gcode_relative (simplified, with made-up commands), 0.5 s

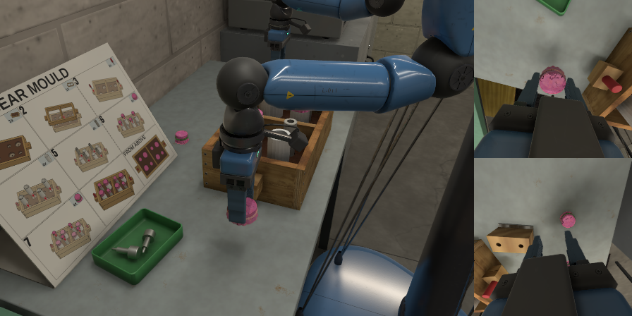R 467 -358 79, 0 1 -100, 1 -100 -1, 47. L 316 368 103, 0 1 -100, 14 -99 -1, 53. Base. Camera 128 869 555, 30 -77 -55, -93 -37 0

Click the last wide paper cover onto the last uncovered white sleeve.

T1 G91 G1 X9.5 Y-33.7 Z-26.7
T2 G91 G1 X19.0 Y-99.0 Z57.2
